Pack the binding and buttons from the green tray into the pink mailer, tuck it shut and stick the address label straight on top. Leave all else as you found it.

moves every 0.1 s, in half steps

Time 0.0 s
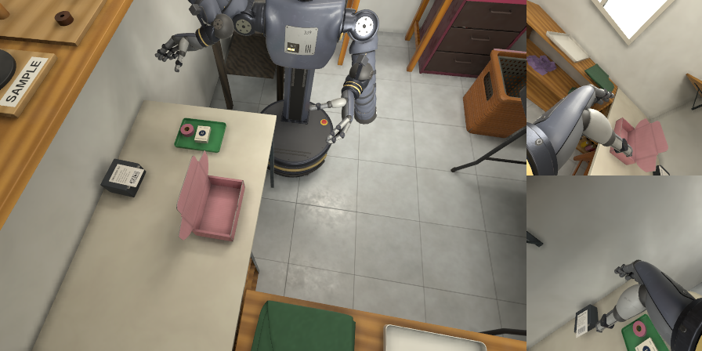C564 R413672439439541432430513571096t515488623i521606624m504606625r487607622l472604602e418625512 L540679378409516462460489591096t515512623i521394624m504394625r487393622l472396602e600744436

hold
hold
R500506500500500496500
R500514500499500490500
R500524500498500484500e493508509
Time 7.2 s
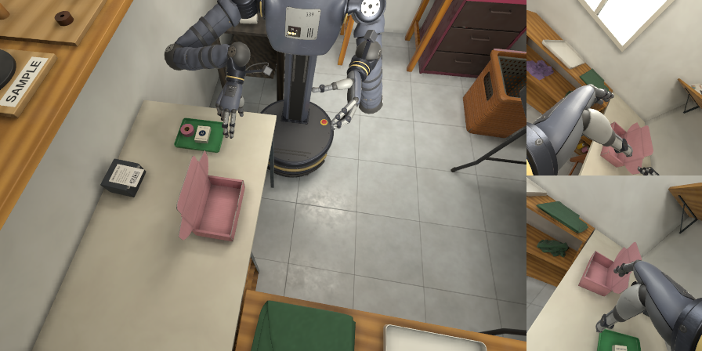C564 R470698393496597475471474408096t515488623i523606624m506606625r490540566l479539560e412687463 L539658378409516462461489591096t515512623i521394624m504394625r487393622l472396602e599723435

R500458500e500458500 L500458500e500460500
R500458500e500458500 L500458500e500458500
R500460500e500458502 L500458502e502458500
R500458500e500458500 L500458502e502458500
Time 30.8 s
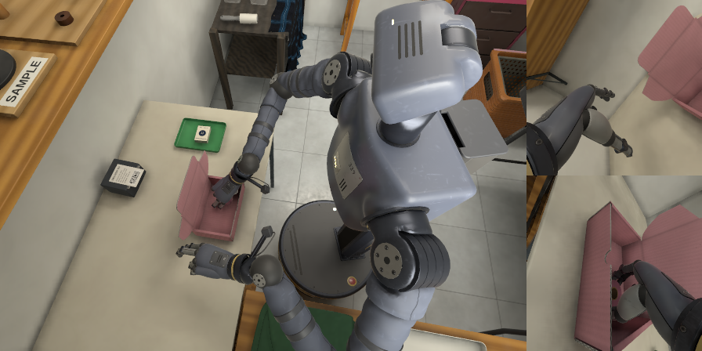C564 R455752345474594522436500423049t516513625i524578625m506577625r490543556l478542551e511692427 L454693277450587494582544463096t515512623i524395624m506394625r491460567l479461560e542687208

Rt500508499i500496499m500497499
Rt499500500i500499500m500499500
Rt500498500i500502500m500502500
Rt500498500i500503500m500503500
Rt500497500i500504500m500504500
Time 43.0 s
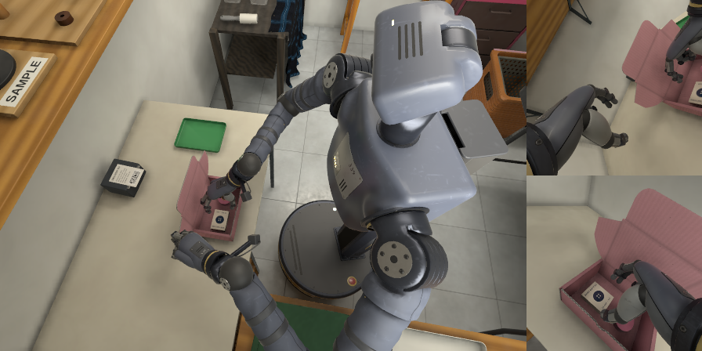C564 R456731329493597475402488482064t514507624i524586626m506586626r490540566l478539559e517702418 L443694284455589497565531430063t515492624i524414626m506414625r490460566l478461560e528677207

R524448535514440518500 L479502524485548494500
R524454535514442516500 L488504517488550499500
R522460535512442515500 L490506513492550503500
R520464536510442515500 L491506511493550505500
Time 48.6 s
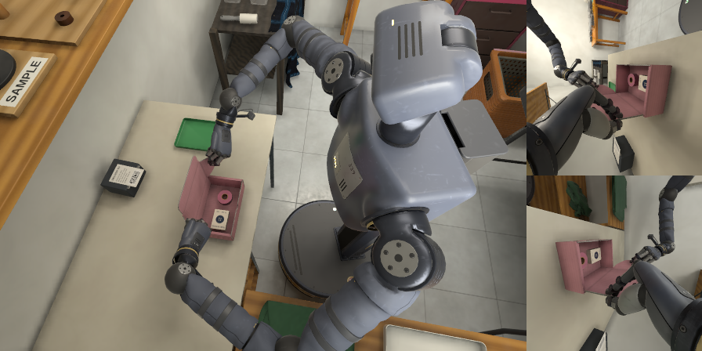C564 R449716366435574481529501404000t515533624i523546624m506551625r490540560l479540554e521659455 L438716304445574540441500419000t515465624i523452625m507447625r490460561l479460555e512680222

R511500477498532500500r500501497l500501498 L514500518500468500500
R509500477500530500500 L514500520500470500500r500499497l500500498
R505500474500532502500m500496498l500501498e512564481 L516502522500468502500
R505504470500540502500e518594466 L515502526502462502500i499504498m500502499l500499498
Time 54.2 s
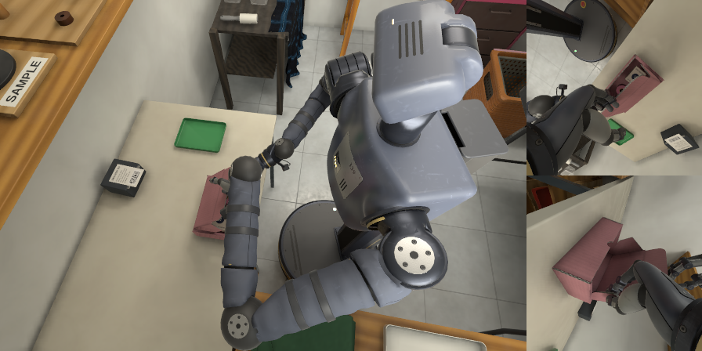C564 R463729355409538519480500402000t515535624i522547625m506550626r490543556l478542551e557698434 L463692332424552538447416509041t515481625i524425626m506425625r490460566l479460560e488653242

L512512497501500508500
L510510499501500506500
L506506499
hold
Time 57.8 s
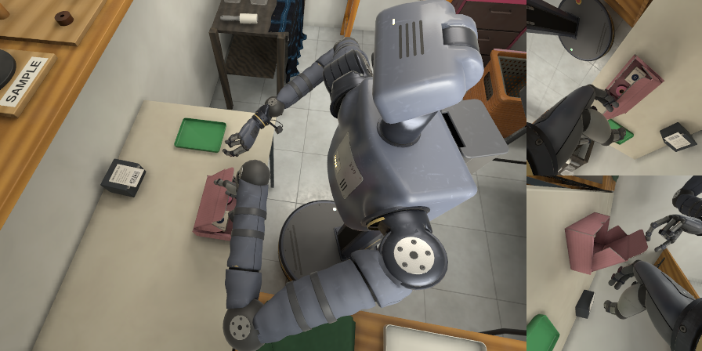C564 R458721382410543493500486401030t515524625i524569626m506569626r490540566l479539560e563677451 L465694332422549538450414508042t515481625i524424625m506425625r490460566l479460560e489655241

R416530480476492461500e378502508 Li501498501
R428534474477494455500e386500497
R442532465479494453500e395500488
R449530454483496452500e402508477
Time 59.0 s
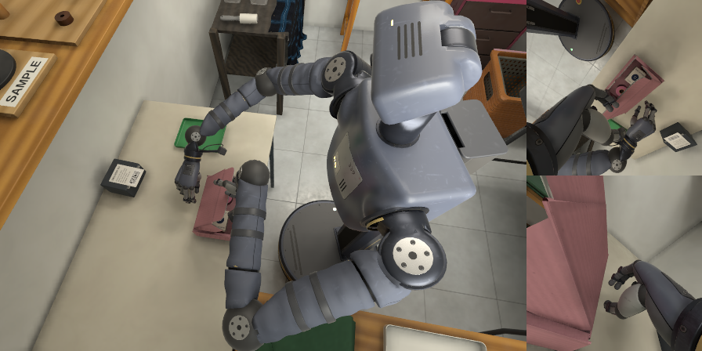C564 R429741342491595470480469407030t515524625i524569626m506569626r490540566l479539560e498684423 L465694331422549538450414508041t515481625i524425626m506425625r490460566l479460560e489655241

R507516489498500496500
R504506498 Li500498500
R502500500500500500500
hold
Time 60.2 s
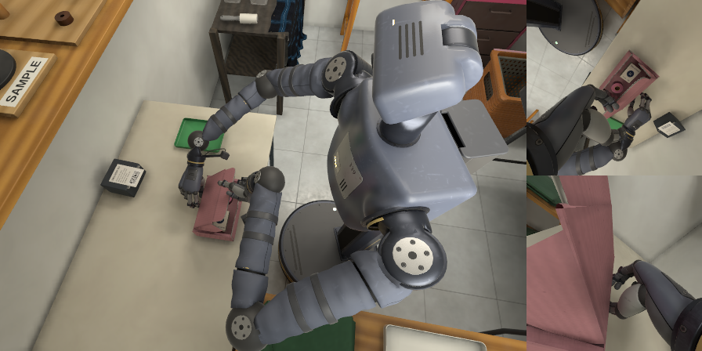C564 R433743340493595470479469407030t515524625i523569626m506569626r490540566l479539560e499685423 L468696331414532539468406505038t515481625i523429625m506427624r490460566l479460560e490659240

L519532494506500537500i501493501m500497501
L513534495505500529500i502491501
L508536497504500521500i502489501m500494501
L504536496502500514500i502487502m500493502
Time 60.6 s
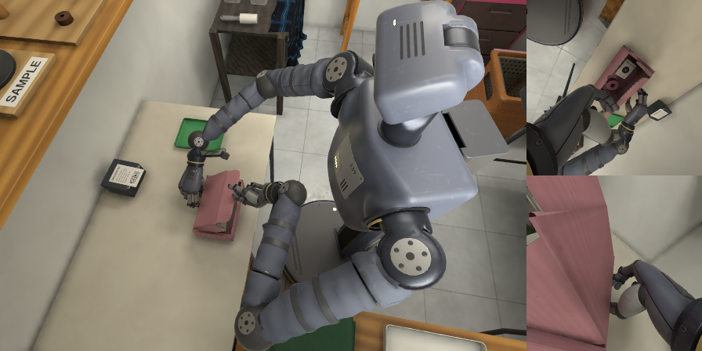C564 R432743340493595470479469407030t514524625i523569626m506569626r490540566l479539560e498685423 L473701330409511540488401501036t515481625i523432624m506429624r490460566l479460560e493667240

Rt501500500i502500500 L500538496501498510500i502485502m500492502
L494538497499498508500i502484502
L490538499i503484501m501492502
L490536499500500504500
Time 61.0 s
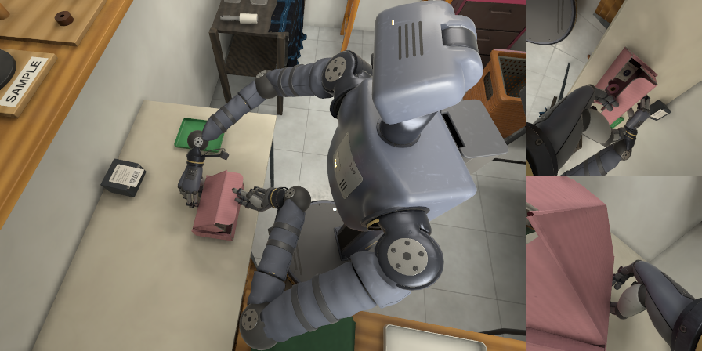C564 R432743340493595470478469407030t515524625i523569625m506569626r490540566l479539560e498685423 L474708330409507540493400501045t515481625i524421626m506422626r490460566l479460560e495672240

Ri502501500 L494534499502500504500
L492532497i501496499m500500501
R504500498500498500500 L488532499i500498499m500503499
L488526499i500498500m500505499
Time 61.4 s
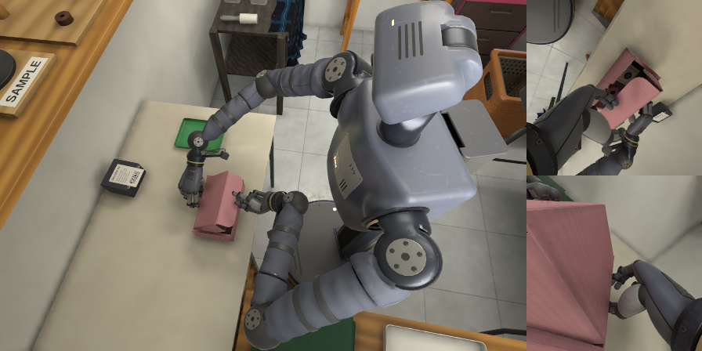C564 R432743340493595470479469407030t515524625i524569625m506569626r490540566l479539560e498685423 L473714330409505540495400501046t515481625i525420626m507420627r490460566l479460560e497675240

L490520501i500498500
Ri500501500 L492512499
L496506500i500496501
Li500496501
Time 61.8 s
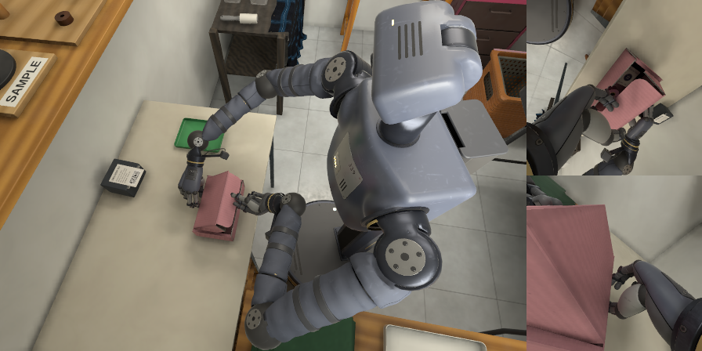C564 R432743340493595470479469407030t515524625i524569625m506569626r490540566l479539560e498685423 L471717330408505540495400501042t515482625i524424625m507424626r490460566l479460560e498675240

hold
hold
Ri500501500 L494502501499500494500
L490502501498500484500
L484502502495500473500
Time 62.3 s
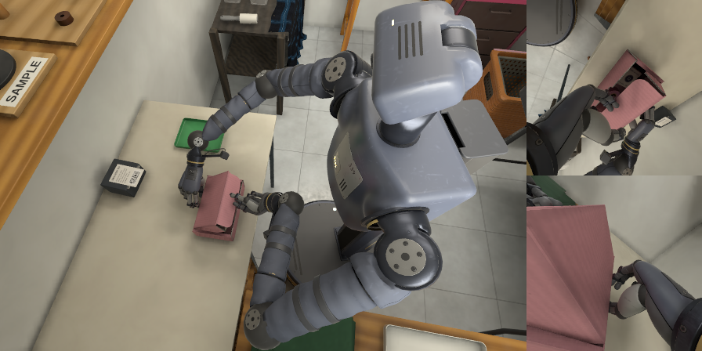C564 R432743340493595470479469407030t515524625i524569625m506569626r490540566l479539560e498685423 L471718330409511540489401502042t515481625i524425625m507424626r490460566l479460560e497674240

L477504504494500465500
L475502503495500459500
L477502504495500459500
L477500504493500459500
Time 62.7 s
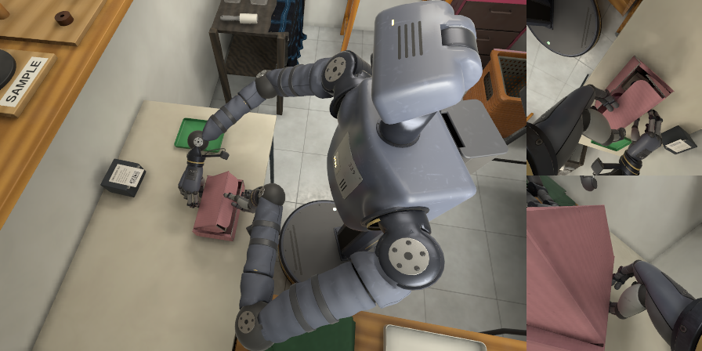C564 R432743340493595470479469407030t515524625i524569625m506569626r490540566l479539560e498685423 L467719331416538539462408506042t515481625i524425625m507424626r490460566l479460560e493666240

L475500503493500459500
L475500503495500459500
L478500502495500459500
L478502502495500459500
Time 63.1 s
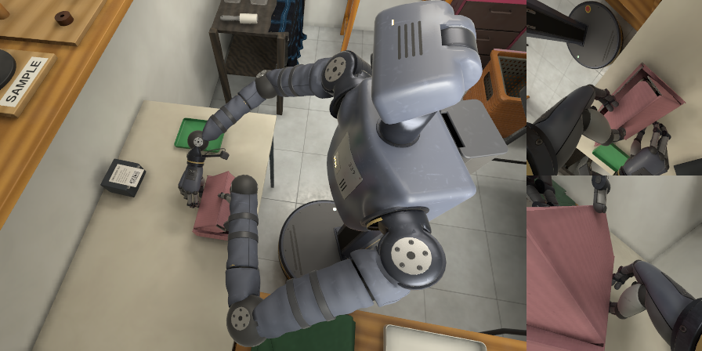C564 R432743340493595470479469407030t515524625i524569625m506569626r490540566l479539560e498685423 L463720331432564536435425510044t515481625i524421626m507424626r490460566l479460560e490660243

L477502504494500461500i500499500
L481500504496500467500i500501500
L486500502497500475500i500502500
L490500503500500486500i500503500m499501500
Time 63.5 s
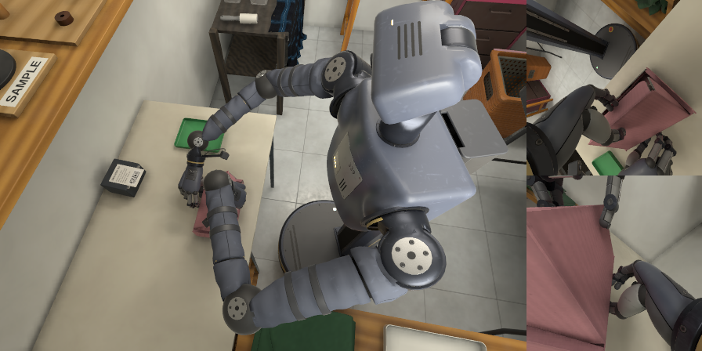C564 R432743340493595470479469407030t515524625i524569625m506569626r490540566l479539560e498685423 L461721332450580533418444513044t515481625i524420626m507424625r490460566l479460560e488659248

L494500501i500504500
Li500504500
Li500505500
R502500500 Li500505499
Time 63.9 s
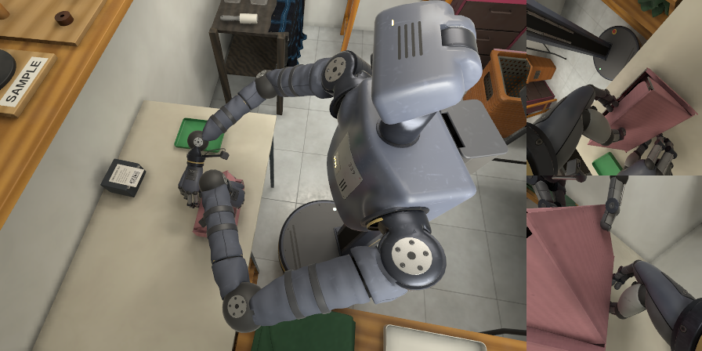C564 R432743340493595470479469407030t515524625i524569625m506569626r490540566l479539560e498685423 L460721332452581534417446512043t515481625i524422626m506425625r490460566l479460560e488659249

hold
L498500500i500504499
hold
L498502500
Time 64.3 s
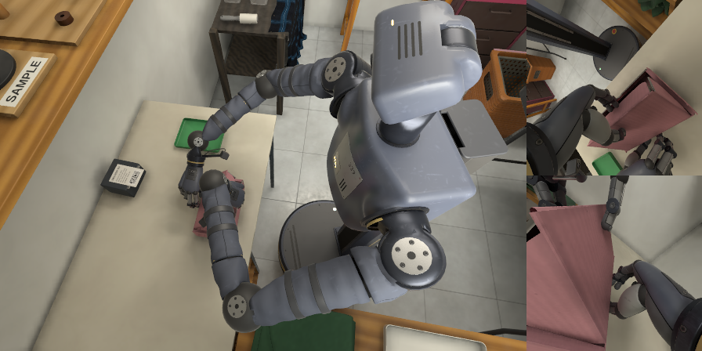C564 R432743340493595470479469407030t515524625i523570625m506569626r490540566l479539560e499685423 L460721332452581534417446512042t515482625i524424625m506425625r490460566l479460560e488659249

Ri501500501 L500506500500500502500
L502512498500500504500
L506520499499498506500
Ri501500500 L506526499501498506500
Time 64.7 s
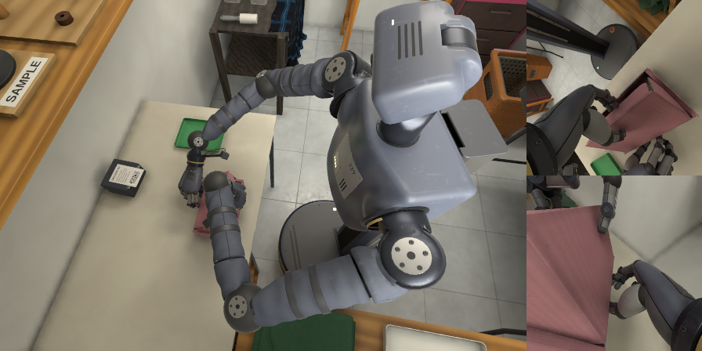C564 R432743340493595470479469407030t515524625i524570626m506569626r490540566l479539560e499685423 L461724332449580533418443512043t515483625i524426625m506425625r490460566l479460560e488660249

L506528499502500504500t501498499
L506528499500500504500i499501500
L506526499501500508500
Ri501500499 L506518499t501496500i500501501
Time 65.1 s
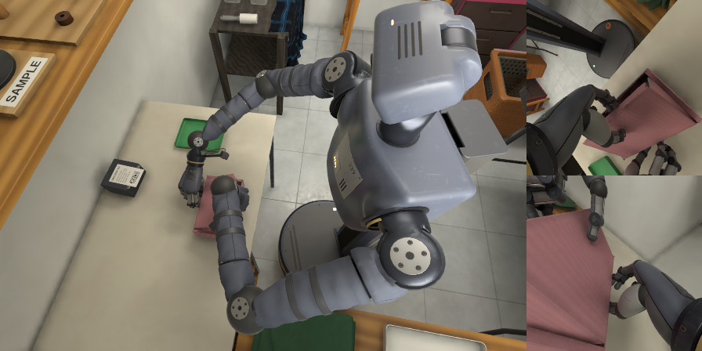C564 R432743340493595470479469407030t515524625i524569626m506569626r490540566l479539560e499685423 L463729332446577534421440511044t514484624i523425625m506425625r490460566l479460560e489663248

L510504499500500500500
L512494499499500492500t501497500i500501500m500501499
L516502500498500482500t501493499i500503499m500503499r500500499l500500499
L518514498497500475500t500492499m500504499r500500497l500500497
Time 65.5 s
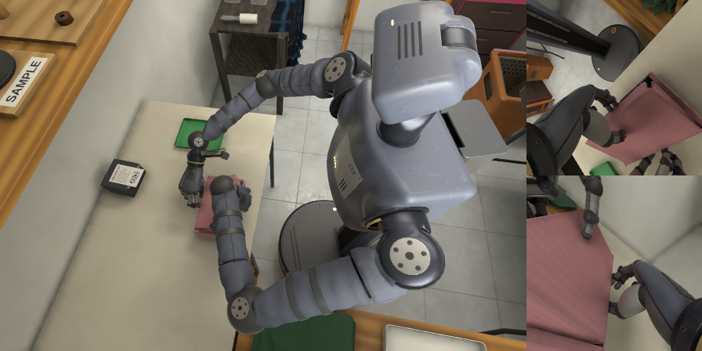C564 R433743340494595470479469407030t515524625i525569625m506569626r490540566l479539560e499685423 L465729331451581533417445512045t515485624i524424626m506426625r490460566l479460559e489664248

Ri499500500 L516524498496500477500
L514530498496500481500r500500497
L512540497498500486500r500500497l500500498
L510548501t503484500l500500498
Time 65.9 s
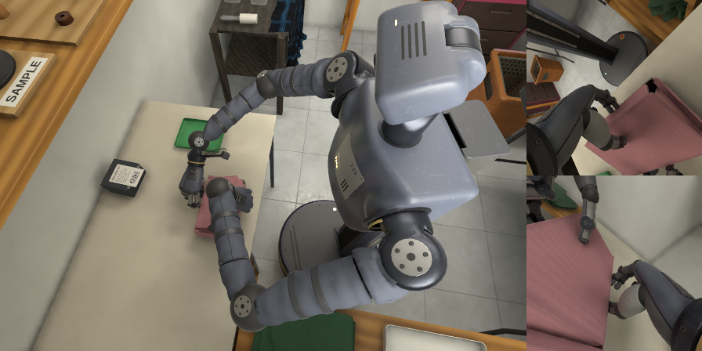C564 R433742339493595470479469407030t515524625i524569625m506569626r490540566l479539560e499685423 L468732331459586532412454511052t511496624i524428625m506429624r490460561l479460556e490666249

L508554501497502492500r500499498l500499498
L506558501
Ri500500501 L506556501
L504554500
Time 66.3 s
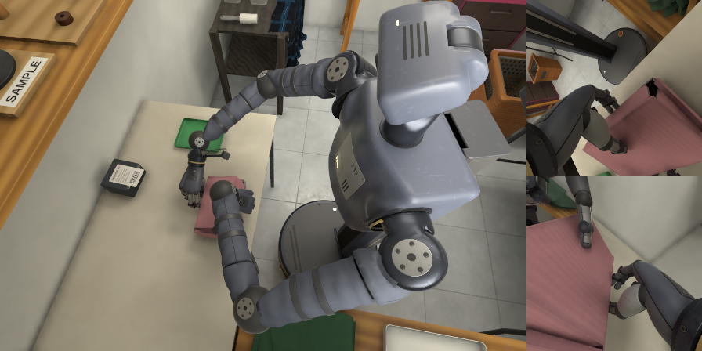C564 R433742339493595470479469407030t515524625i523569625m506569626r490540566l479539560e499685423 L469734331458584534413452510062t508506623i523428624m506429624r490459560l478459554e491668248

hold
Ri501501500
Ri501501500
hold
hold
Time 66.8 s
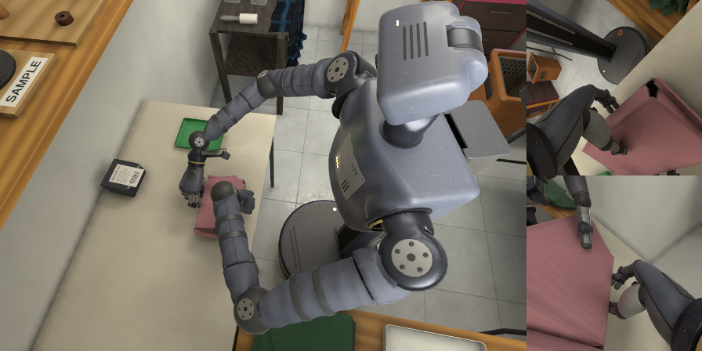C564 R433742339493595470479469407030t515524625i523569626m506569626r490540566l479539560e499685423 L469735331457584534413451510065t508507623i523427625m506429624r490459560l478459554e491668248

L502542502
L500536500491502487500
L500530502491502489500
L498522502493504491500
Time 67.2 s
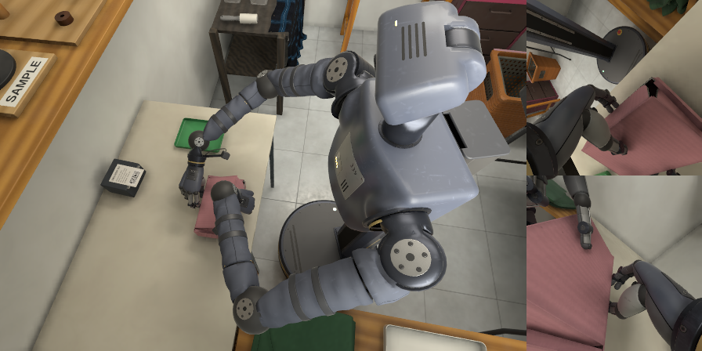C564 R433742339493595470479469407030t515524625i524569626m506569626r490540566l479539560e499685423 L468735331456583533414451510066t508507623i524425625m506428624r490459560l478459554e491668248

L498516502495504493500
L498510502495502493500
Ri500500499 L500504500494500495500
L500498500496500498500
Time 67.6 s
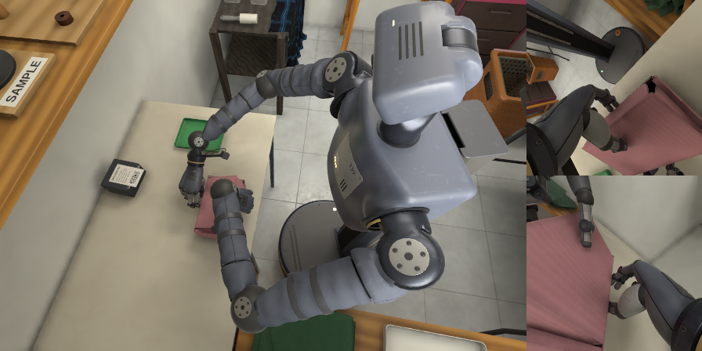C564 R433743340494595470479469407030t515524625i524570626m506569626r490540566l479539560e499685423 L467733331455583533414449511061t510501624i524424625m506426625r490459560l478459554e490667248

L500496500498502500500
L500492500498502502500t504478500i499504500m500504499e496488502
Ri500500501 L500488498500500502500e496488500
L500486498500500504500t502483499e496488496
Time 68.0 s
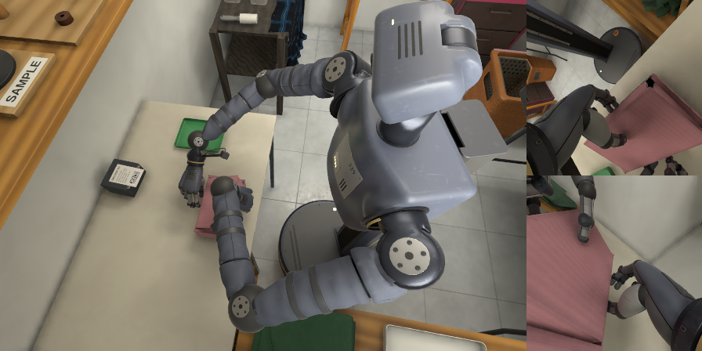C564 R433743340493595470479469407030t515524625i524570625m506569626r490540566l479539560e499684423 L467731331454583533416448512051t512492624i524425625m506427625r490459560l478459554e490665248

L498486500500500504500t501487499
L498486500502500504500t500490499i500503499m500501500
L498488500502500504500t499493499i501504499m500499500
L496490500500500504500i501503499m500501500r500499499l501500499
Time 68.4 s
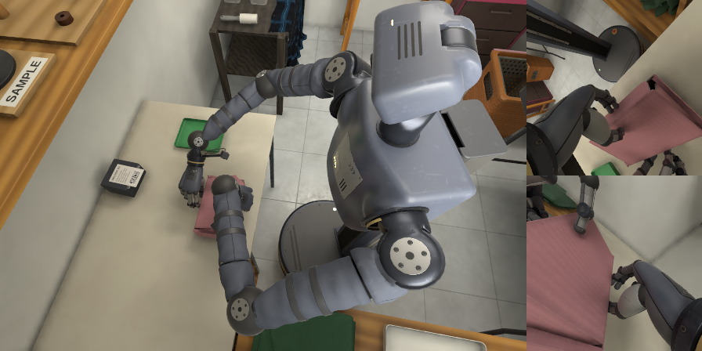C564 R433743340493595470479469407030t515524625i524570626m506569626r490540566l479539560e499685423 L467728331451581533417445512037t513480624i523426625m506430624r490459560l478459554e489663247

L496494502t503496500i500503500
L494498501t503498500i500502500m500500501
L492498501502500502500t502500500i499501500r500500501l500500501
L490498501t501501500l500501502
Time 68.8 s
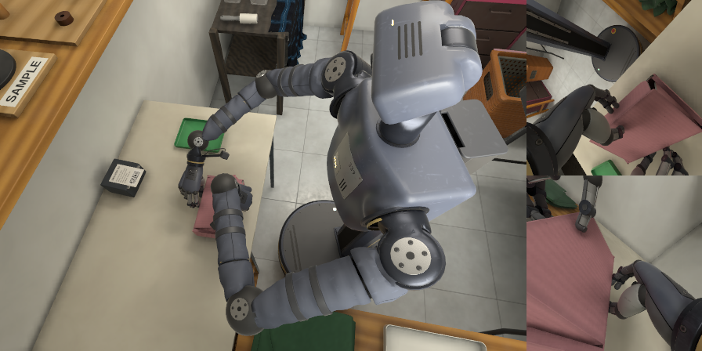C564 R432743340493595470479469407030t515524625i524570626m506569626r490540566l479539560e499685423 L466726331450580533418444512034t514477624i524426625m506430625r490458559l479459554e489662247

Ri500499499 L488498501t501502501m500499500r500501502
L488498501500500502500t500504501i500499500m501495500r500501505l500501504
L488498501m501495500l500501504
L490498501i501499500m501495500r500500504
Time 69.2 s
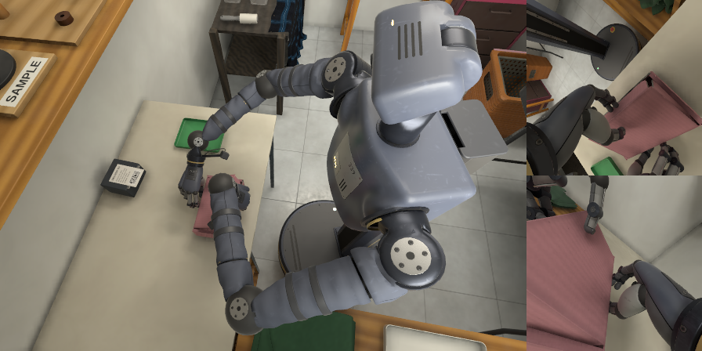C564 R432743340493595470479469407030t515524625i523569625m506569626r490540566l479539560e498685423 L464726332450580533418444512040t515480624i523424625m506426625r490460563l479460557e489662248

Lm500499500
Ri501500500 Li501502500
R500500500 L500500500500500500500i500504500
Lm500501500
Li500504500
Li500504500
Li500505500
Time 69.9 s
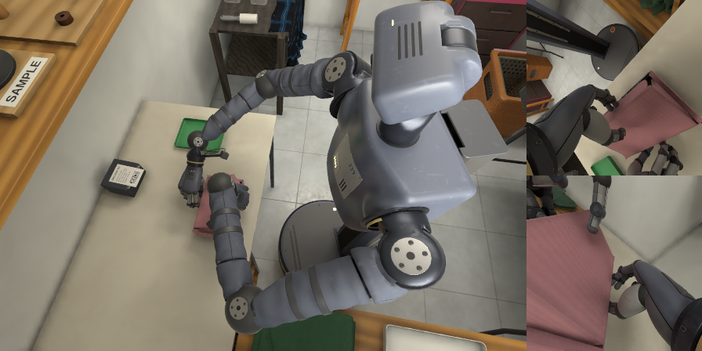C564 R432743340493595470479469407030t515524625i524569625m506569626r490540566l479539560e498685423 L463725332450580533418444512043t515482625i524423626m507424625r490459566l478461559e489662248

Ri500500501
L496502500
L492504499500500504500i499505499
Ri501500500 L492504499
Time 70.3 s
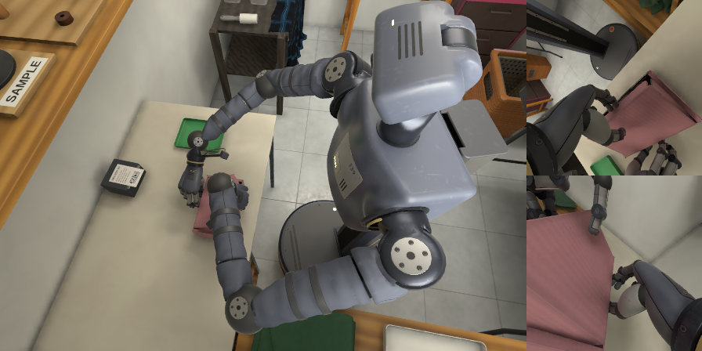C564 R432743340493595470479469407030t515524625i523569626m506569626r490540566l479539560e498685423 L463725332449579533419443512042t515482625i524425625m507424625r490459566l478461559e488662248

L492502499
Li500503500
hold
hold
L500506498502502504500
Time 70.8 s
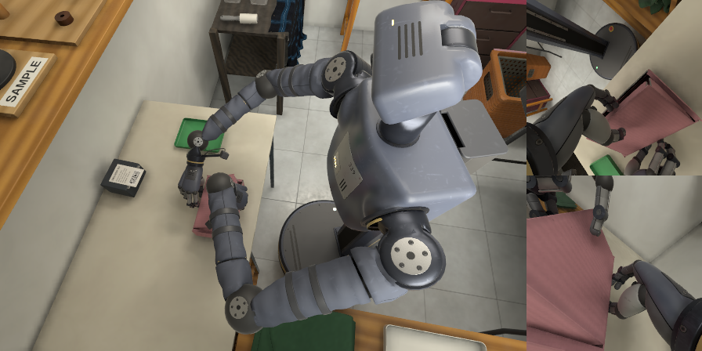C564 R432743340493595470479469407030t515524625i524569626m506569626r490540566l479539560e498685423 L462725332449579533419443512042t515482625i523426625m507424625r490459566l478461559e488661248

L502512498501502508500i501502500
L506520499501502512500
L508524499502502514500
L508522497502500514500i500501500
